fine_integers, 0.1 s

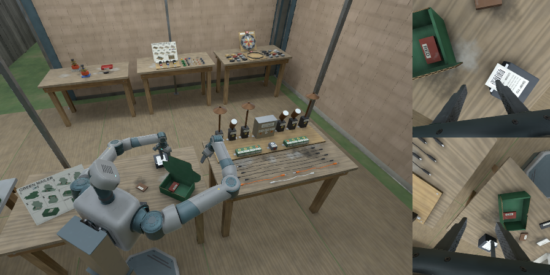R 722 -206 326, 12 37 -92, -95 31 0, 72. L 728 181 134, 0 1 -100, 11 99 1, 72. Base. Camera -266 -691 1474, 68 33 -65, 43 -90 -1
72244,-20587,32575,-16417,22709,3270,7166,72793,18145,13384,1758,31325,148,7220,0,0,0

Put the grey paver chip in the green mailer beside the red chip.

72309,-20222,32573,-16466,22786,3250,7166,72833,18447,13303,1750,31328,71,7220,379,1382,471
